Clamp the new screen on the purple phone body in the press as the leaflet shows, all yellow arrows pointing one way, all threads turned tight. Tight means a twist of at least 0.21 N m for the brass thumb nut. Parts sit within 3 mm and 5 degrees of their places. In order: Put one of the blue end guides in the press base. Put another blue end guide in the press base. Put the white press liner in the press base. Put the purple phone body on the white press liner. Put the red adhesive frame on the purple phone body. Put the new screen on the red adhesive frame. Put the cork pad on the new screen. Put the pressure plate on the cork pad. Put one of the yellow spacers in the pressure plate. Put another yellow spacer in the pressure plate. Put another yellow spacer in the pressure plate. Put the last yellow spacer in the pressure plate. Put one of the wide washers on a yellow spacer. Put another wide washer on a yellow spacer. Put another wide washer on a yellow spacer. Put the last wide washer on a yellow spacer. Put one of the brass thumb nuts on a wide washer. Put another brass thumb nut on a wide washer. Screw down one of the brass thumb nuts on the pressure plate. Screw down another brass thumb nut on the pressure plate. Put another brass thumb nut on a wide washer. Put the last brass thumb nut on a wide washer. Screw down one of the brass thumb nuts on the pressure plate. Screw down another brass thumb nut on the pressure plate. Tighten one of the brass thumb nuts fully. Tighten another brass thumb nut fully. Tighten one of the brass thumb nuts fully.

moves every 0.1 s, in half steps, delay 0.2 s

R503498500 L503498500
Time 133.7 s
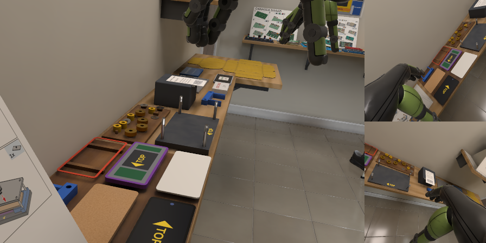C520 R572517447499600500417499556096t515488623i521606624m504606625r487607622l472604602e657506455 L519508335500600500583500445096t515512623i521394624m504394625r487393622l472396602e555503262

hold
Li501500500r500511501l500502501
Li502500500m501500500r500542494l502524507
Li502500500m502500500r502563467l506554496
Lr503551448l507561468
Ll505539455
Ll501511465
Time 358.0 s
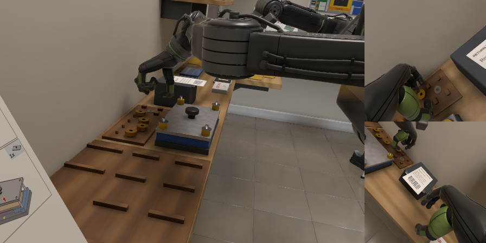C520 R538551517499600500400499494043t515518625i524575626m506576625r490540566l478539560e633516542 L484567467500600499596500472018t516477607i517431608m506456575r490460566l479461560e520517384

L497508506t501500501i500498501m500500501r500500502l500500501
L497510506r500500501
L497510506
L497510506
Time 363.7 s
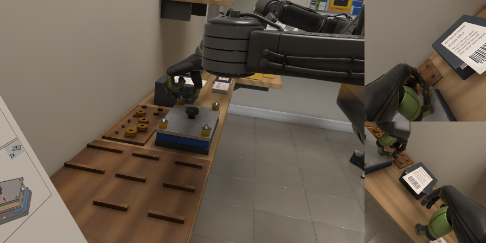C520 R538551517499600500400499493043t515518625i524575626m506576625r490540566l478539560e633516542 L502567467499600496596500472008t518470607i518438608m506456564r490458557l478459552e520516384

Lt500505500i500495500
Lt499505501i499494500m500500502r500500502l500501502
Lt499503500m500501506r500502503l501502503
Lm500501507r500503504l501503503
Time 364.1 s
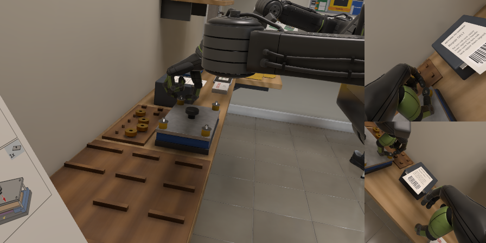C520 R538551517499600500400499493043t515518625i524575626m506576625r490540566l478539560e633516542 L502567467499600496596500472011t518472607i518436608m506456564r490458557l478459552e520516384

Lm500500506r500502504l500501504
Lm500500504r500502503l500500504
Lr500500502
Lm500500502r500500502
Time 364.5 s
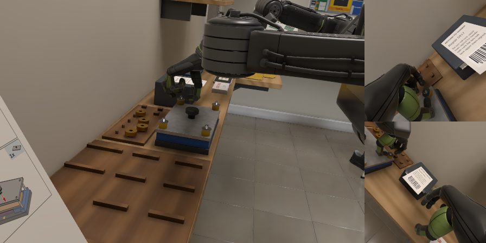C520 R538551517499600500400499493043t515518625i524575626m506576625r490540566l478539560e633516542 L502567467499600496596500472016t517475607i517432608m506457571r490460561l479461555e520516384

Ll501500502
Lr500500502
L503490486r500499501l500500501
L504476465r500499501
R487498485500504500500t500503500i500498500m500499500 L503470433500502500500
